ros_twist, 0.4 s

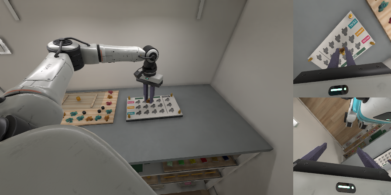R 293 -232 383, 0 0 -100, 0 100 0, 128. L 497 380 74, -1 0 -100, -23 97 0, 23. Base. Head 43 39. Camera 133 58 486, 57 53 -63, 68 -73 0

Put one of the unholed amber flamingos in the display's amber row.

right_twist: {linear: {x: 0.000, y: 0.000, z: 0.000}, angular: {x: 0.00, y: 0.00, z: 0.00}}
right_gripper: {position: 0.128}
left_twist: {linear: {x: 0.040, y: -0.035, z: 0.001}, angular: {x: 0.01, y: -0.01, z: -0.20}}
left_gripper: {position: 0.000}
cmd_vel: {linear: {x: 0.000, y: 0.000}, angular: {z: 0.000}}
head: {pan: 0.00, tilt: 0.00}
